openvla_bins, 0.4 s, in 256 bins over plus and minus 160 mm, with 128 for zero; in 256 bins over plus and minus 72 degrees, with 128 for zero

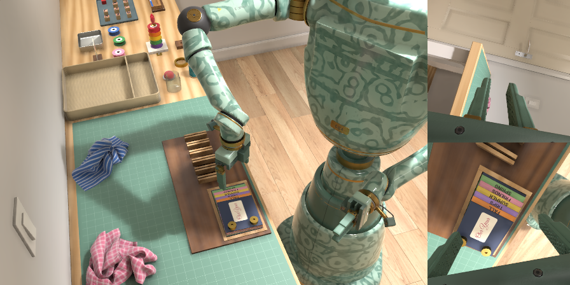R 59 86 1322, 6 70 71, 57 -61 55, 110. L 337 250 1230, -69 59 -41, -12 -66 -74, 24. Base. Camera 1125, -5 -71 -70

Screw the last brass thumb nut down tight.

done
